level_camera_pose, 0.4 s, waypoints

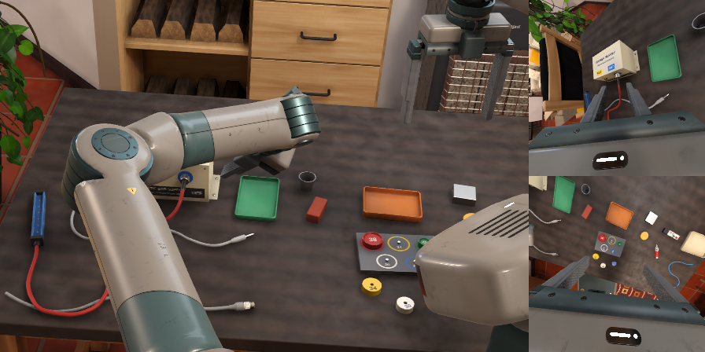R 333 702 1133, 0 100 0, 99 0 16, 128. L -47 864 1189, -49 71 52, 82 57 -1, 45. Camera 1015, 3 60 80, 100 -5 0
R583676533500600500599500516128 L488716547451571552582557499045

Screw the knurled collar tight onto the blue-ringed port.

L489711546458575551587550499045
